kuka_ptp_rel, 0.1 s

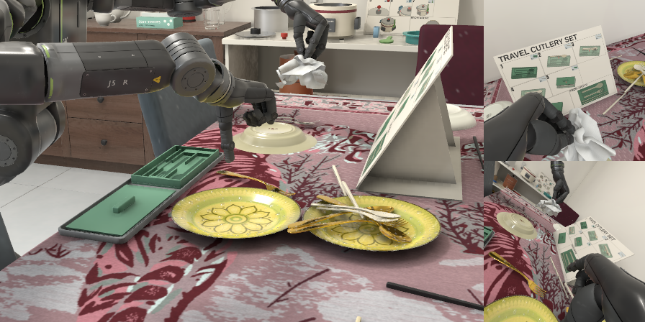R joints 50 78 -52 114 107 -35 -34, 459 -254 887, 21 27 -94, 58 74 34, 72, tips 15 -12 123, 15 106 124, 6 44 74, -10 40 66, -21 39 59. L joints 84 48 -69 90 88 -59 30, 579 153 954, -13 -41 -90, -95 31 0, 0, tips 15 -40 125, 24 -50 126, 3 -47 125, -10 -43 56, -22 -42 51. Torso joints 228. Base. Camera 479 -1302 1197, -3 95 -32, 100 3 -1

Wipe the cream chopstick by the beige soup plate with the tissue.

R: PTP_REL {A1 2.23, A2 -2.54, A3 -1.67, A4 1.00, A5 -10.65, A6 -0.22, A7 12.29}
R: GRIP(58.3)
R: SET_thumb({thumb_x 0.0, thumb_y 8.1, thumb_z 0.5})
R: SET_index({index_x 0.0, index_y -5.5, index_z 1.0})
L: PTP_REL {A1 -0.02, A2 -0.04, A3 0.00, A4 -0.12, A5 0.04, A6 0.00, A7 -0.09}
